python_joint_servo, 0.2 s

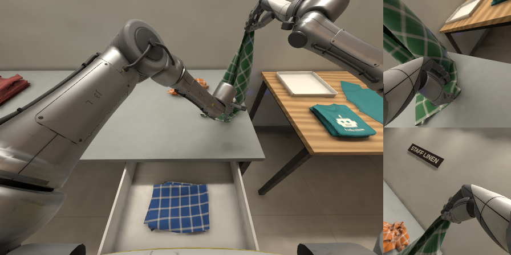R joints 65 66 -45 102 58 -32 32, 796 -231 1198, 57 33 -75, 64 39 66, 0, tips 18 45 135, 25 56 136, 6 54 136, -11 51 131. L joints 105 7 -125 79 56 -29 102, 686 -193 829, 1 0 -100, -89 45 -1, 30, tips 15 -27 134, 25 -74 135, 7 -74 135, -11 -74 132. Torso joints 668. Base. Head 0 49. Camera 135 -3 1364, 66 0 -75, 0 -100 0
right.servo_j([1.139, 1.154, -0.785, 1.773, 1.006, -0.557, 0.556])
right.gripper.move(0.000)
right.move_thumb(0.018, 0.045, 0.135)
right.move_index(0.025, 0.056, 0.136)
right.move_middle(0.006, 0.054, 0.136)
right.move_ring(-0.011, 0.051, 0.131)
left.servo_j([1.839, 0.124, -2.189, 1.375, 0.979, -0.501, 1.777])
left.gripper.move(0.030)
left.move_thumb(0.015, -0.027, 0.134)
left.move_index(0.025, -0.074, 0.135)
left.move_middle(0.007, -0.074, 0.135)
left.move_ring(-0.011, -0.074, 0.132)
torso.move(0.668)
base.move(0.000, 0.000, 0.000)
head.move(-0.001, 0.849)

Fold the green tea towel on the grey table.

right.servo_j([1.140, 1.154, -0.785, 1.773, 1.007, -0.558, 0.556])
right.move_thumb(0.020, 0.064, 0.129)
right.move_index(0.023, 0.047, 0.132)
right.move_middle(0.006, 0.047, 0.133)
left.servo_j([1.834, 0.122, -2.185, 1.362, 0.991, -0.500, 1.759])
left.gripper.move(0.031)
head.move(0.000, 0.849)
